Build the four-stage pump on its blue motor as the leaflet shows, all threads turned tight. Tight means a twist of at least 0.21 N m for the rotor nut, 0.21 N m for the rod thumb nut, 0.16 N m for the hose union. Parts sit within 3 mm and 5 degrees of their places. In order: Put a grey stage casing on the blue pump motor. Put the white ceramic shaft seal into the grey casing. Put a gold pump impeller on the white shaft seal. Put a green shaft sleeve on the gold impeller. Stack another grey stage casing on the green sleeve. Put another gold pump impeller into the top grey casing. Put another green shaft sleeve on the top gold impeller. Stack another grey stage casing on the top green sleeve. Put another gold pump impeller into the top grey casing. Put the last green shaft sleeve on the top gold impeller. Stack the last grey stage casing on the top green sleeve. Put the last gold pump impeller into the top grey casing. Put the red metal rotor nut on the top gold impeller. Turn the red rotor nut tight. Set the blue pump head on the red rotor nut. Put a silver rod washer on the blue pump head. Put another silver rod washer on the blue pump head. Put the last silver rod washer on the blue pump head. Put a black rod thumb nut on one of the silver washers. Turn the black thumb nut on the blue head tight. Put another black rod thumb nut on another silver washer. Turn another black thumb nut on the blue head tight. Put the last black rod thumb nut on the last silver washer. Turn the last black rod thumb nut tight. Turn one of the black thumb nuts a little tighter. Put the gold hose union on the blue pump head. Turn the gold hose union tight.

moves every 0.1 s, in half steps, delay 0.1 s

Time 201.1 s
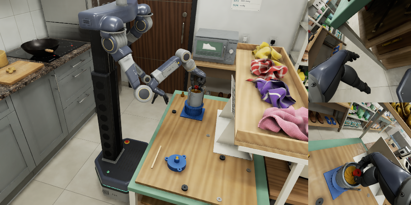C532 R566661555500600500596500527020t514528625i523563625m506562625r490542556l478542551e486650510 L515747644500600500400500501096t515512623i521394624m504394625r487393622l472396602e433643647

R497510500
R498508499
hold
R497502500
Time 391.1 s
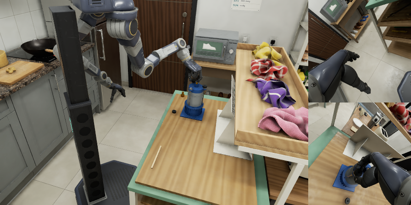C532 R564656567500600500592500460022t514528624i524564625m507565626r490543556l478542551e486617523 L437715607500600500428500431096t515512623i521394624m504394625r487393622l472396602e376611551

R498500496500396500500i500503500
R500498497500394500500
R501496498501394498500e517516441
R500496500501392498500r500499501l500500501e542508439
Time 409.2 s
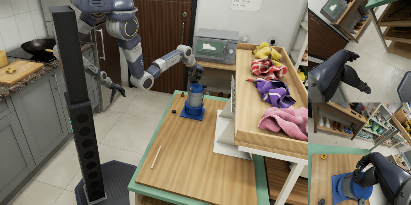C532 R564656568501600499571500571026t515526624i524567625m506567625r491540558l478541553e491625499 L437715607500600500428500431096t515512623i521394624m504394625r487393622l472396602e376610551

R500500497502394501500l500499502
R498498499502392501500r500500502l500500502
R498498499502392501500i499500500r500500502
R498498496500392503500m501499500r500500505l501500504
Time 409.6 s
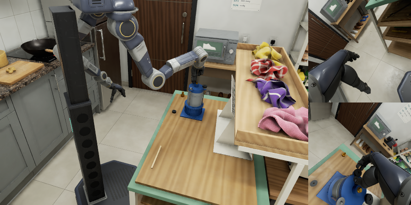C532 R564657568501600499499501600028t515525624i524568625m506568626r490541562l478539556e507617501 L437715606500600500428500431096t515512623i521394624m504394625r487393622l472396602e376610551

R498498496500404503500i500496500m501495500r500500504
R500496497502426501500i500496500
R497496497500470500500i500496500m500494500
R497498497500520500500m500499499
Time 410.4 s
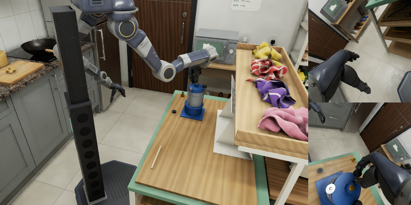C532 R564657567500600500488500599021t515528624i524564625m506564626r490541564l479539558e505619500 L437715606500600500428500431096t515512623i521394624m504394625r487393622l472396602e376610551

R498500499500606500500t502515495i499491497m500488495r500500497
R497498500500604497500t502515496r500500497l501501498e430530497
R497498500501604498500i498491497m500489496r500500497l500500498e433518523
R498498499500606500500r500500497l500500498e438506548
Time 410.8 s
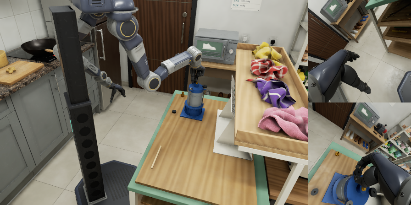C532 R564657567500600500563500578019t515529624i524563625m506563625r490540561l479540555e489626500 L437715607500600500428500430096t515512623i521394624m504394625r487393622l472396602e376610551

R498498499499606502500l500500498e455494556
R497498500500606500500r500501497l500501498
R497500500498606499500
R498498499498606499500
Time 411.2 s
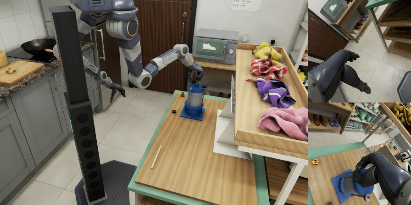C532 R564657567500600501598500519019t515529624i524563625m506563626r490541558l479540553e483624508 L437715607500600500428500431096t515512623i521394624m504394625r487393622l472396602e376610551

R498498499500598500500t501516495r500501499l500501499
R497498500500580500500
R497498500499542502500t501509498i499496499m500495498
R497498497499490502500t501501500i500499500m500499500r500499500l500499501
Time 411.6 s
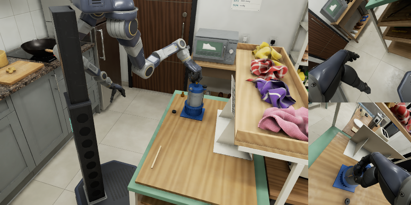C532 R564657567500600500585500447019t514529624i524563625m506563626r490542557l478541552e488615524 L437715607500600500428500431096t515512623i521394624m504394625r487393622l472396602e376610551

R497498497500446500500t501498500i500502500m500501500
R497498497502414501500t500497500i500503500m500502500
R498500499502398501500t500497500i500503500m500503500
R498500499501394498500
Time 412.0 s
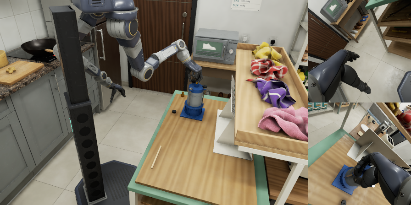C532 R564657567499600500599501490025t515526624i524566625m506565626r490541557l478540552e484623512 L437715606500600500428500431096t515512623i521394624m504394625r487393622l472396602e376610551

R498498499501394498500t500499500m500502500r500500501
R501498498501394498500m500502500r500500502l501500502e529510449
R500498500501394498500m500502499e557502446
R498500496500396500500t500501500i500501500m500501499r500499503l500500503
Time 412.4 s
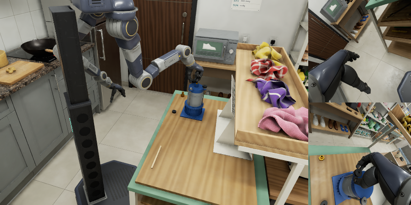C532 R564657568500600500582500557028t515524624i524567625m506568626r490541558l478540553e486626503 L437715607500600500428500431096t515512623i521394624m504394625r487393622l472396602e376610551

R499500494500396503500r500498503l500500503e567478487
R500500497500394503500r500498503l500500503
R500500497502392501500r500500502
R498498499502390501500r500500502l500500502
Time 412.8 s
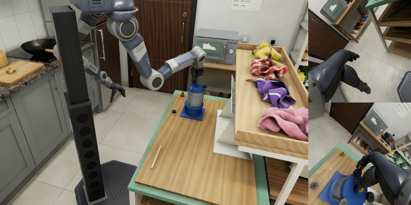C532 R564657567500600499507501600028t516525624i524568625m506569625r491539562l478540557e505619500 L437715606500600500428500430096t515512623i521394624m504394625r487393622l472396602e376610551

R498496499500398500500
R500496497500418500500r500500502
R497496497502442501500
R497496497502470501500r499501502l501499501
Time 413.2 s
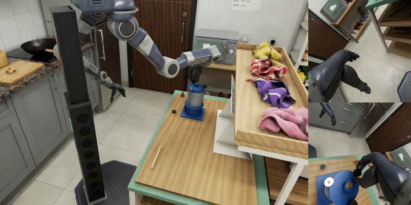C532 R564657568500600500442500582028t516525624i524568625m506569625r491539564l478540558e520604507 L437715607500600500428500431096t515512623i521394624m504394625r487393622l472396602e376610551

R497498497
Rr500501501
hold
hold
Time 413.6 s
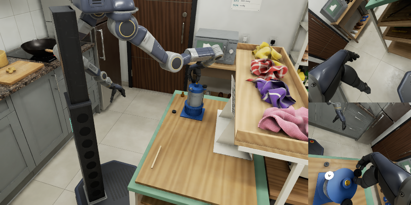C532 R564657567500600500436499577028t515525624i524568625m506569625r490540566l479539559e521603507 L437715606500600500428500431096t515512623i521394624m504394625r487393622l472396602e376610551

hold
Rt500505500i500495500m500495500
hold
R497498497498508499500t499502500i500495500
R497498497500530500500t499499500i500499500m500495500
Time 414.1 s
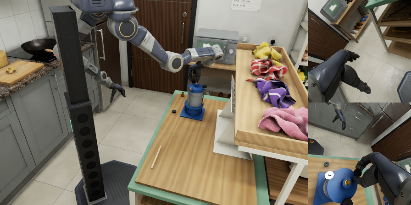C532 R564657567500600500438500578023t515527625i524564626m506565625r490540566l479539559e521604507 L437715607500600500428500431096t515512623i521394624m504394625r487393622l472396602e376610551

R498500499500556500500t500506498i499498499m500498499
R498500499500582500500t502514497i499495499m500496498r500500498l500500498
R500500497501600498500t502519495i498492498m499493497r500500497
R498498499501606498500m499492497l501500497
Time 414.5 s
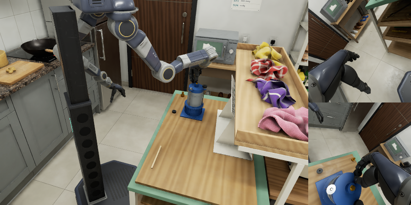C532 R564657567500600500490500600020t515529624i524563626m507565625r490540564l479539558e507618500 L437715606500600500428500431096t515512623i521394624m504394625r487393622l472396602e376610551

R498498499500606500500i498490497m499490496r500500497
R500500500500606500500i499490497r500500497l501501497
R500498500500604500500e432522514
R500498500500606500500i499491497m500491497r500500497l500500498e434510540
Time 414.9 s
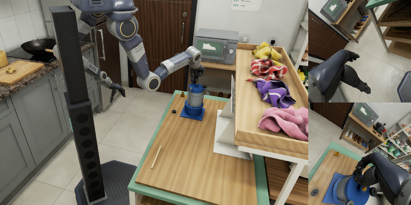C532 R564657567500600500564500576019t515529624i524562625m506564625r491540561l479540555e491625499 L437715607500600500428500430096t515512623i521394624m504394625r487393622l472396602e376611551

R500498497500608500500t501517495l500500498e444500553
R498498499500606500500r499501497l500500498
R498500499498604499500
R500500497498606499500
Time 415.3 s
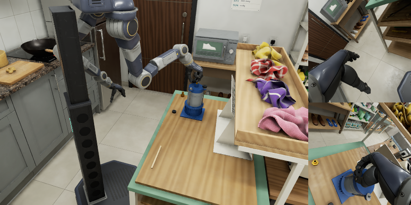C532 R564657568500600501600500507019t514529624i524562625m506564625r490541558l479540553e484624510 L437715607500600500428500431096t515512623i521394624m504394625r487393622l472396602e376611551

R498498496500606500500t503517495r500501499l500501499
R498498496500588500500
R498498496497560500500t502513496i499494498m500493497
R498498496499510502500t500504499i500498499m500498499
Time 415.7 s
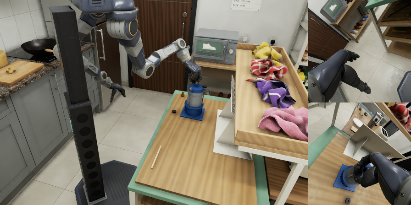C532 R564657568500600500584500446019t514529624i524562625m506564625r490541557l478541552e488616523 L437715607500600500428500431096t515512623i521394624m504394625r487393622l472396602e376610551

R498498496500462500500t499499500i500501500m500501500r500499501l500499501
R498498496501424498500t499498500i500502500m500502500
R498500496500402500500t499497500i500503500m500503500
R500500497500396500500m500503500
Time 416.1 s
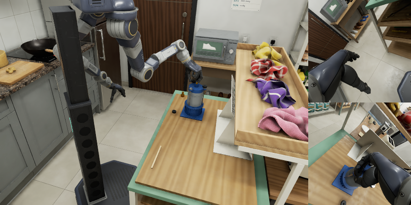C532 R564657567500600499600500492025t514526624i525566625m506566625r490540558l478540553e485623513 L436715606500600500428500431096t515512623i521394624m504394625r487393622l472396602e376610551

R500498500502396501500i500502500
R500498500503394500500e516514449
R500498500501392498500r500500501l501500501e541506446
R500498497501394498500t501500500i499501500r500500502l500500503e557494459
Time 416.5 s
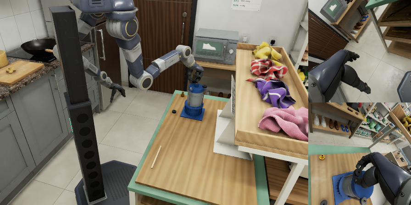C532 R564657568500600499575501566028t514525624i525567625m506569626r490540558l478540553e488626501 L437715607500600500428500431096t515512623i521394624m504394625r487393622l472396602e376611551

R500498497502396501500r500501505l500500503
R500498497502394501500r500500504
R498498499502392501500l500500502
R498498499502392501500r500500502
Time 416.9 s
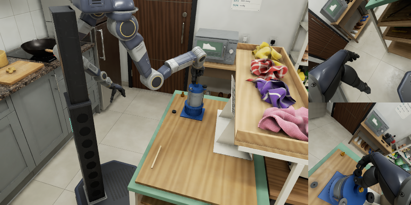C532 R564657567500600499505501600028t514525624i524568625m506569626r490540563l478540556e503620500 L437715606500600500428500431096t515512623i521394624m504394625r487393622l472396602e376610551

R498496499502394501500t501503500i500498500m500497500r500500503l501499504
R500496497502410501500t501505500i500495500m500494500
R500496497502432501500t500505500
R498496499500478500500t499500500i500495500m500494500
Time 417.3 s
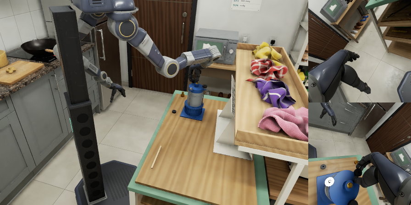C532 R564657567500600500446500584023t516527625i524565625m506565626r490540565l479539560e516609505 L437715607500600500428500431096t515512623i521394624m504394625r487393622l472396602e376610551

R498498499500528500500t499503499i500499500m500498499
R497498497501570498500t500511497i499496499m500496498r500500499l500501498
R498498496501596498500t501518495i499494498m499493497r500500497l501500497
R500498497500606500500t503519494i499493497m499491496l501500497
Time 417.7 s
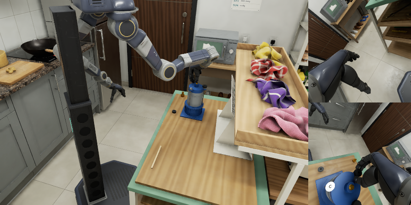C532 R564657567500600500472500596021t514528624i524564626m507564626r490540565l479539559e513612504 L437715607500600500428500431096t515512623i521394624m504394625r487393622l472396602e376610551

R498498499500608500500t503518495i499492498m499490496r500500497l501500497
R498498499500606500500i499492497r500500497
R499498502500604500500l500500498e432526504
R499498502500602500500i498491497r500500497l500500498e436514528
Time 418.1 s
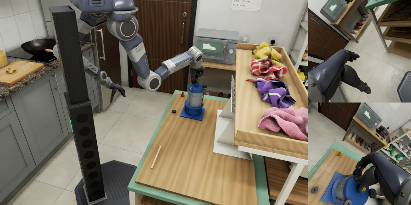C532 R564657567500600500550500587019t515530624i524563625m506564626r491540561l479539555e495624498 L437715607500600500428500430096t515512623i521394624m504394625r487393622l472396602e376610551

R498498499500600500500e442504543
R498498499500600500500i499492498r500501497l500501498
R498498499498602499500
R498498499498604499500
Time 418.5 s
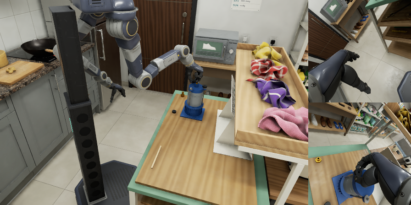C532 R564657567500600500598500519019t515529624i524563625m506564626r491541558l479540553e484625508 L437715607500600500428500431096t515512623i521394624m504394625r487393622l472396602e376610551

R500498497500608500500i498492498m500490496r499501498l500501499
R500498497500600500500
R498498499497580500500
R498498499497542500500t501510498i499496499m500495498
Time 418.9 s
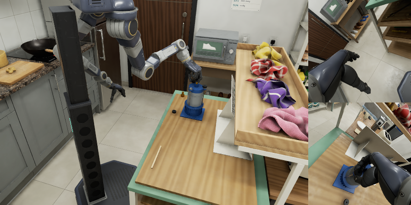C532 R564657568500600500586500450019t515529624i523563625m506564626r490542556l478541552e488616522 L437715607500600500428500431096t515512623i521394624m504394625r487393622l472396602e376610551

R500498497500490500500t500501500i500499500m500499500r500500501e491504498
R498498496502444501500t500499500i501501500m500501500
R498498496502414501500t500498500i501503500m500503500
R498500496500398500500t500497500i500504500m500504500
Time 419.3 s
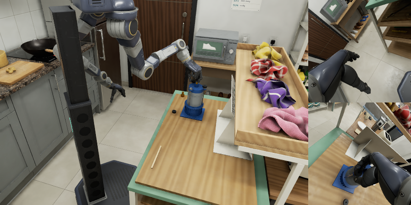C532 R564657567499600500598501480024t515527625i524565626m506566626r490541557l478541552e485621516 L437715607500600500428500431096t515512623i521394624m504394625r487393622l472396602e376610551

R500500497500396500500
R500498500500396500500e506520445
R500498500501394498500r500499501l500499501e530512444
R498498499503392500500r500500502l500499504e551502444
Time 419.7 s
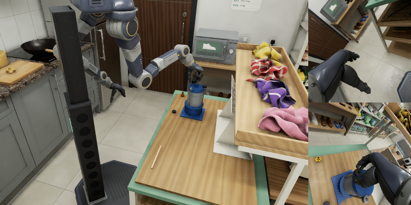C532 R564657568500600499583500556029t515525625i524568626m506569626r490541557l478541552e486626503 L437715607500600500428500431096t515512623i521394624m504394625r487393622l472396602e376611551

R498500496502394501500r500499506l500499503e563490461
R499500494502396501500t500501500
R500500497502394501500r500499504l500500502
R498498499502392501500m500500499r500500502
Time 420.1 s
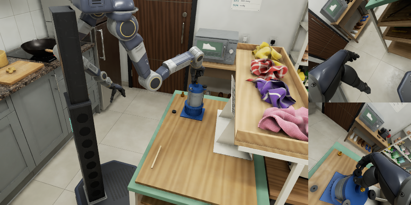C532 R564657567500600500518500598028t515525625i524568626m506569626r490540563l478540555e501622499 L437715606500600500428500431096t515512623i521394624m504394625r487393622l472396602e376611551

R498498499500392500500r500500502
R497498497500398500500r500500502l500500502
R498498496502416501500
R498496496502442501500r500500501
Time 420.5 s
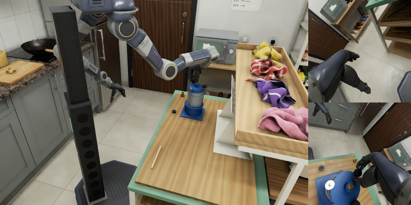C532 R564657567500600500446500584028t515525625i524568626m506569625r490540565l478540558e518607505 L437715607500600500428500431096t515512623i521394624m504394625r487393622l472396602e376610551

R497496497500472500500l501500501
R497498497500492500500
hold
Rl500499501
